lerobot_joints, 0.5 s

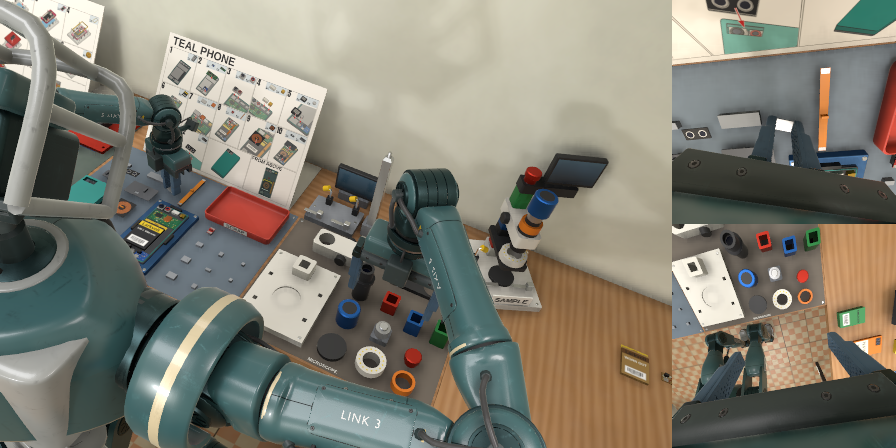R joints 5 105 17 123 -65 100 -144, 309 -368 1052, 0 0 -100, 0 -100 0, 110. L joints 85 34 -103 71 -89 74 -161, 557 227 794, 0 0 -100, -32 -95 0, 21. Torso joints 339. Base. Camera -194 -404 1675, 68 19 -71, 40 -91 14
{"right_j1.pos": 5.1, "right_j2.pos": 104.8, "right_j3.pos": 17.2, "right_j4.pos": 122.5, "right_j5.pos": -65.2, "right_j6.pos": 100.0, "right_j7.pos": -143.7, "right_grip.pos": 100, "left_j1.pos": 85.0, "left_j2.pos": 34.0, "left_j3.pos": -103.1, "left_j4.pos": 71.2, "left_j5.pos": -88.8, "left_j6.pos": 73.7, "left_j7.pos": -161.1, "left_grip.pos": 19, "t1.pos": 338.8, "forward.pos": 0.0, "left.pos": 0.0, "turn_left.pos": 0.0}

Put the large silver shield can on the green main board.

{"right_j1.pos": 5.2, "right_j2.pos": 104.7, "right_j3.pos": 17.1, "right_j4.pos": 122.5, "right_j5.pos": -65.2, "right_j6.pos": 100.1, "right_j7.pos": -143.7, "right_grip.pos": 100, "left_j1.pos": 87.1, "left_j2.pos": 35.9, "left_j3.pos": -102.7, "left_j4.pos": 75.5, "left_j5.pos": -88.6, "left_j6.pos": 75.5, "left_j7.pos": -157.4, "left_grip.pos": 14, "t1.pos": 338.8, "forward.pos": -0.1, "left.pos": 0.1, "turn_left.pos": 0.0}
